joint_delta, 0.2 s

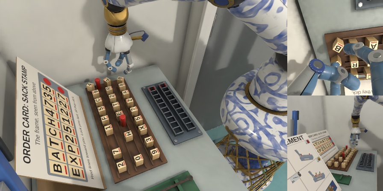R joints 5 51 -55 89 45 64 -121, 451 -336 87, -1 -1 -100, 64 77 -1, 36, tips 0 28 102, 22 12 147, -22 12 147. Torso joints 550. Base. Camera 627 233 568, -29 -62 -73, -91 42 1

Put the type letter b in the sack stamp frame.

R502503504502505491498499t500500500i500500500m500500500 B500500500
